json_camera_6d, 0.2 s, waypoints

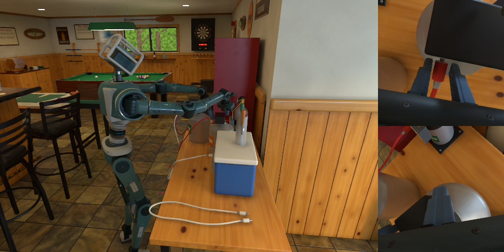R 275 -90 1660, 23 56 79, 81 34 -48, 0. L 171 -65 1677, 39 88 27, -15 36 -92, 28. Base. Camera 1605, -1 -93 -36
{"right": {"position": [0.275, -0.090, 1.660], "rotation": [0.534, -0.757, 0.377, 0.813, 0.336, -0.476], "gripper": 0.000}, "left": {"position": [0.171, -0.065, 1.677], "rotation": [0.909, -0.315, -0.273, -0.153, 0.355, -0.922], "gripper": 0.028}, "base": [0.000, 0.000, 0.000]}

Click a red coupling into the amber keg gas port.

{"right": {"position": [0.274, -0.090, 1.661], "rotation": [0.534, -0.757, 0.377, 0.813, 0.335, -0.477], "gripper": 0.000}, "left": {"position": [0.158, -0.064, 1.681], "rotation": [0.890, -0.361, -0.277, -0.145, 0.353, -0.924], "gripper": 0.027}, "base": [0.000, 0.000, 0.000]}
